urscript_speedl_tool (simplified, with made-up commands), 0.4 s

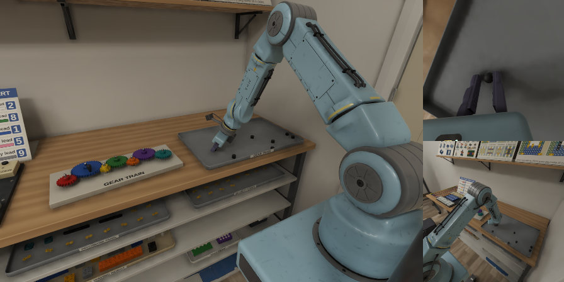R 24 433 806, -45 88 17, 35 0 94, 23. Camera 455, 1 45 89, 100 -1 0

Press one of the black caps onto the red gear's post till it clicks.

speedl(in_tool([-0.001, 0.000, 0.001, 0.00, 0.00, 0.00]), a=5)
rq_move(255)
